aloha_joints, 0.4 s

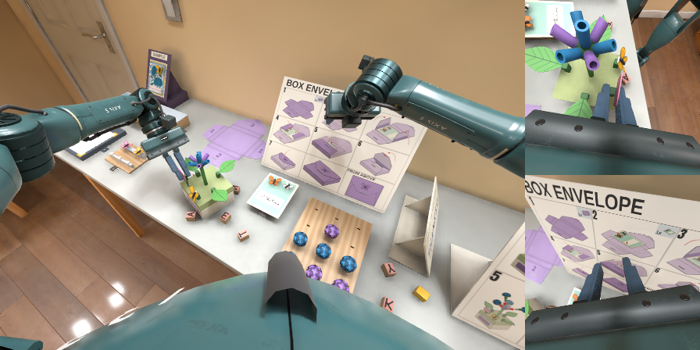R joints 77 34 -76 89 -131 71 53, 636 -148 230, 63 5 -78, 8 -100 0, 32. L joints 79 34 -101 43 -51 96 -128, 507 263 113, -44 -46 -77, -72 69 0, 11. Torso joints 463. Base. Head 5 48. Camera 108 7 570, 67 6 -74, 9 -100 0
[1.385, 0.586, -1.769, 0.744, -0.895, 1.680, -2.237, 0.10, 1.343, 0.596, -1.329, 1.562, -2.284, 1.233, 0.916, 0.29, 0.463, 0.000, 0.000, 0.000, 0.087, 0.830]

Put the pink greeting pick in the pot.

[1.354, 0.571, -1.764, 0.712, -0.898, 1.663, -2.268, 0.08, 1.344, 0.596, -1.329, 1.561, -2.284, 1.233, 0.916, 0.29, 0.463, 0.000, 0.000, 0.000, 0.088, 0.830]
